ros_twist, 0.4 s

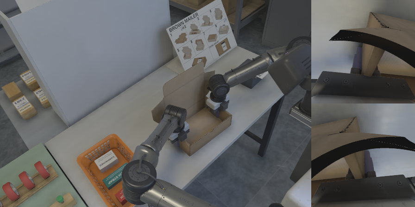R 552 -127 805, 0 0 -100, 0 -100 0, 9. L 551 113 804, 0 0 -100, 0 -100 0, 9. Base. Camera 16 497 1743, 60 -34 -72, -60 -79 -12

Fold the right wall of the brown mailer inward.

right_twist: {linear: {x: 0.000, y: -0.002, z: 0.027}, angular: {x: 0.00, y: 0.01, z: 0.00}}
right_gripper: {position: 0.032}
left_twist: {linear: {x: 0.001, y: -0.007, z: 0.014}, angular: {x: -0.01, y: 0.00, z: 0.00}}
left_gripper: {position: 0.031}
cmd_vel: {linear: {x: 0.000, y: 0.000}, angular: {z: 0.000}}
